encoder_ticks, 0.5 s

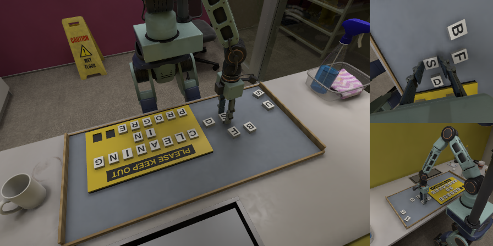R joints 6 45 30 123 -53 26 -24, 398 140 793, 0 0 -100, 100 1 0, 49. Torso joints 368. Base. Camera 904 -190 1400, -64 20 -74, 33 94 -4
2111,2557,2392,3444,1448,2349,1777,49,368,0,0,2048

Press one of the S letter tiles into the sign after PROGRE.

2108,2559,2388,3445,1445,2346,1781,30,368,0,0,2048
